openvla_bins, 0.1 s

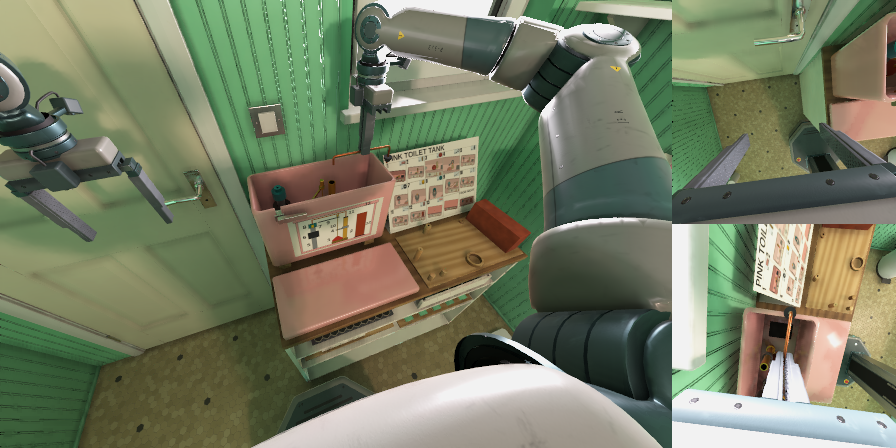R 80 -211 628, 0 67 75, 33 70 -63, 5. L -417 1 451, 0 67 74, 94 -25 23, 128. Base. Head -20 48. Camera 1472, 0 -67 -75

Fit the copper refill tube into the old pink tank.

106 128 126 128 128 128 0 128 128 128 128 128 128 255 128 128 128 128 128
